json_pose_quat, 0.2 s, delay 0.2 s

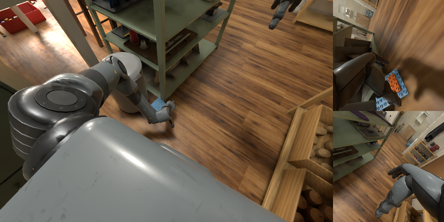R 616 -34 678, 0 0 -100, 100 0 0, 96, tips 17 -13 122, 29 106 123, 6 107 125, -18 107 121. L 485 248 61, 11 44 -89, -98 18 -3, 96, tips 17 13 122, 29 -106 123, 6 -107 125, -13 -40 67. Base. Head 30 62. Camera 106 32 858, 41 24 -88, 50 -87 0
{"right": {"position": [0.616, -0.034, 0.678], "rotation": [0.001, 0.707, 0.707, 0.000], "gripper": 0.096, "thumb": [0.017, -0.013, 0.122], "index": [0.029, 0.106, 0.123], "middle": [0.006, 0.107, 0.125], "ring": [-0.018, 0.107, 0.121]}, "left": {"position": [0.485, 0.248, 0.061], "rotation": [0.187, -0.627, 0.744, 0.136], "gripper": 0.096, "thumb": [0.017, 0.013, 0.122], "index": [0.029, -0.106, 0.123], "middle": [0.006, -0.107, 0.125], "ring": [-0.013, -0.040, 0.067]}, "base": [0.000, 0.000, 0.000], "head": [0.525, 1.081]}

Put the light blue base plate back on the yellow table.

{"left": {"position": [0.488, 0.266, 0.040], "rotation": [0.197, -0.626, 0.741, 0.143]}}
